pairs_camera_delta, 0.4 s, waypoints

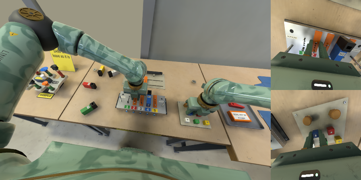R 296 122 484, 0 58 82, 99 11 -8, 19. L 0 46 518, 0 57 82, 99 11 -8, 21. Base. Camera 497, 0 -58 -82

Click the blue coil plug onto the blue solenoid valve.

R: position x=+0 y=+0 z=+0 rotation rx=+0.3 ry=+0.2 rz=+0.4 grip=-19 | L: position x=+0 y=+0 z=+0 rotation rx=+0.5 ry=+0.1 rz=-0.1 grip=+15 | base forward=+0 left=+1 turn_left=+0.0
